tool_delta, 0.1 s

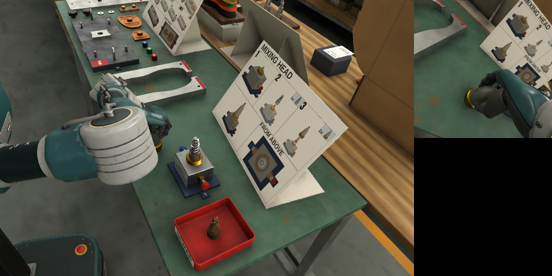R -117 665 681, -1 100 0, 89 1 47, 34, tips 15 23 124, 24 71 125, 5 71 125, -9 41 57, -21 41 52. Camera 723, 5 70 71, 100 -7 0

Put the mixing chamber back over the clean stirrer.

R497500464499500486485t504541483i497478493m500479492r499502499l500500500
